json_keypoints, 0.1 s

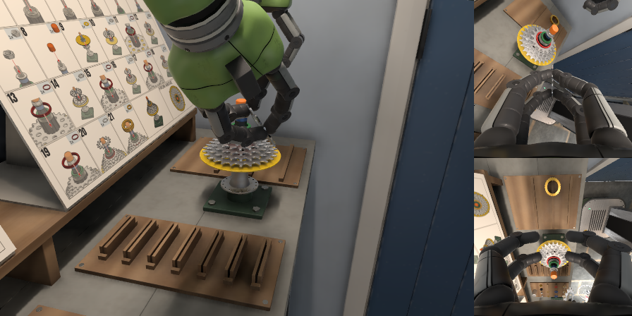R 515 -183 177, 1 0 -100, -100 0 -1, 36, tips 19 -26 131, 18 26 131, -18 26 131, -18 -26 131. L 472 41 172, -14 -70 -70, -75 -39 54, 0, tips 19 5 146, 18 -7 146, -18 -6 146, -18 5 146. Base. Camera 397 434 300, 22 -89 -41, -97 -24 2
{"right": {"points": [514.4, -182.9, 297.0, 543.0, -182.6, 177.2, 487.4, -182.8, 176.8], "thumb": [18.5, -26.0, 130.7], "index": [18.4, 25.6, 130.6], "middle": [-18.4, 26.4, 130.9], "ring": [-18.4, -25.9, 130.6]}, "left": {"points": [488.8, 125.3, 255.2, 464.8, 37.0, 176.9, 479.7, 44.8, 166.1], "thumb": [18.6, 4.5, 145.7], "index": [18.4, -7.1, 145.9], "middle": [-18.4, -6.4, 145.6], "ring": [-18.4, 5.2, 145.8]}, "base": [0.0, 0.0, 0.000]}

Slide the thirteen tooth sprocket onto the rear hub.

{"right": {"points": [514.5, -182.6, 296.9, 543.1, -182.5, 177.1, 487.4, -182.7, 176.8], "thumb": [18.5, -25.9, 130.8], "index": [18.4, 25.8, 130.7], "middle": [-18.4, 26.3, 131.0], "ring": [-18.4, -26.1, 130.7]}, "left": {"points": [490.5, 127.8, 253.3, 471.6, 27.5, 189.4, 483.4, 36.0, 175.7], "thumb": [18.6, -16.2, 133.2], "index": [18.4, 22.8, 126.9], "middle": [-18.4, 22.6, 127.1], "ring": [-18.4, -24.3, 126.7]}, "base": [0.0, -0.2, -0.001]}
